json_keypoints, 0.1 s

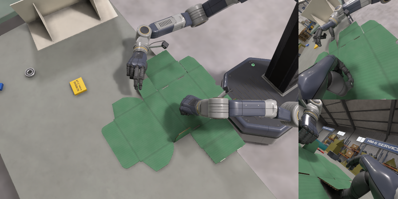R 718 -166 844, 53 59 -62, 41 46 79, 63, tips 15 8 124, 24 86 126, 7 86 125, -10 40 66, -21 39 60. L 608 51 814, 1 1 -100, -22 98 0, 0, tips 18 -37 120, 18 -49 119, 7 -44 70, -10 -40 62, -21 -40 56. Base. Camera 978 464 1989, -20 -42 -88, -83 56 -8
{"right": {"points": [654.6, -235.9, 918.0, 700.9, -184.6, 811.6, 734.6, -146.5, 876.7], "thumb": [15.2, 8.1, 124.4], "index": [24.0, 85.7, 125.7], "middle": [6.6, 85.9, 125.4], "ring": [-9.5, 40.2, 66.4], "little": [-21.5, 39.4, 59.7]}, "left": {"points": [607.4, 50.2, 933.7, 606.0, 60.7, 813.7, 610.4, 41.1, 813.7], "thumb": [17.6, -36.6, 120.3], "index": [18.0, -48.7, 119.2], "middle": [6.5, -43.8, 70.1], "ring": [-9.7, -40.1, 61.8], "little": [-20.9, -39.7, 55.7]}, "base": [0.0, 0.0, 0.000]}

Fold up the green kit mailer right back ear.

{"right": {"points": [655.7, -236.8, 917.1, 702.3, -184.9, 811.4, 735.4, -147.8, 875.1], "thumb": [15.9, 9.4, 125.2], "middle": [6.6, 86.6, 125.5], "ring": [-9.5, 40.3, 66.5], "little": [-21.3, 39.3, 59.9]}, "left": {"points": [607.9, 48.0, 917.8, 604.1, 66.1, 797.8, 612.3, 29.8, 797.8], "thumb": [14.0, -22.7, 125.5], "index": [14.6, -68.1, 125.7], "middle": [6.5, -43.8, 73.0], "ring": [-9.8, -40.1, 64.6], "little": [-20.9, -39.3, 58.5]}, "base": [0.1, -0.1, -0.001]}
